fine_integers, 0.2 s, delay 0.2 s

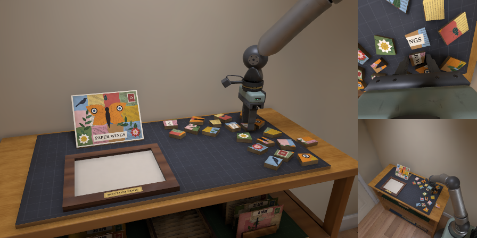R 436 -272 34, 0 0 -100, -16 -99 0, 46. Base. Camera 942 545 449, -28 -87 -40, -95 30 1
43599,-27173,3362,-31300,2484,-22,4649,0,0,0

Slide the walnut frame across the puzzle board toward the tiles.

45717,-26325,5652,-31291,2346,-219,8649,2,2,0
